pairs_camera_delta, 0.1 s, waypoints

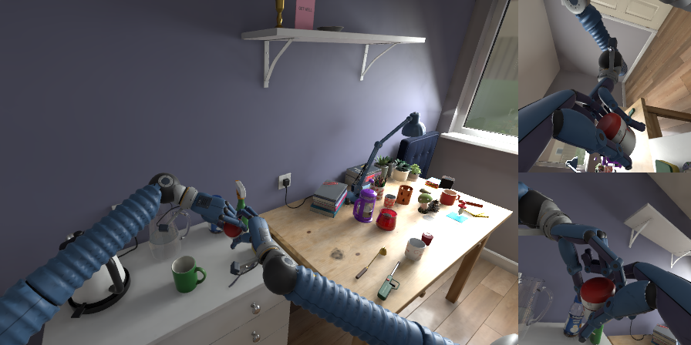R -73 182 774, -58 17 79, 11 -95 29, 69, tips 15 -6 142, 23 77 143, 7 77 141, -9 36 57. L -78 170 755, 53 58 62, -80 8 60, 51, tips 15 7 145, 15 -82 142, 7 -37 66, -9 -36 57. Camera 799, 0 -90 -43

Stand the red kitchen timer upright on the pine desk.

R: position x=+0 y=-1 z=+0 grip=-15 thumb thumb_x=+0 thumb_y=+14 thumb_z=+3 index index_x=-1 index_y=-11 index_z=-3 middle middle_x=-1 middle_y=-10 middle_z=-2 ring ring_x=+0 ring_y=-1 ring_z=+2 | L: position x=+0 y=-1 z=+1 rotation rx=+0.4 ry=-0.3 rz=-0.7 grip=+4 thumb thumb_x=+0 thumb_y=+3 thumb_z=-2 index index_x=+0 index_y=-5 index_z=+0 middle middle_x=+0 middle_y=+1 middle_z=+3 ring ring_x=+0 ring_y=+1 ring_z=+4
